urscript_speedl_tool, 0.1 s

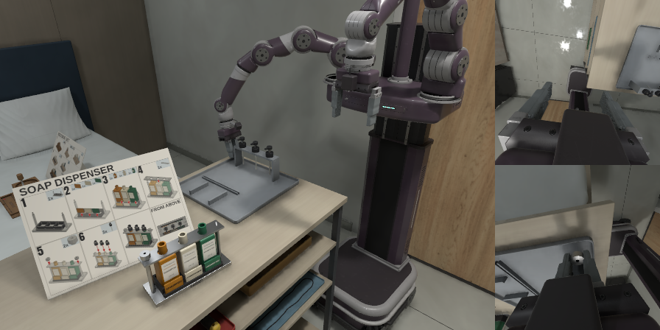R -86 647 1383, 17 97 -17, 69 1 72, 24. L 269 309 869, 0 100 0, -68 0 74, 94. Base. Camera 692, -2 45 89, 100 4 0

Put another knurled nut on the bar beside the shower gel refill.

speedl(in_tool([-0.068, -0.003, -0.208, -0.04, -0.02, -0.16]), a=5) # right
rq_move(254) # right
speedl(in_tool([0.000, 0.000, 0.000, 0.00, 0.00, 0.00]), a=5) # left
rq_move(0) # left
set_base([0.000, 0.000, 0.00])
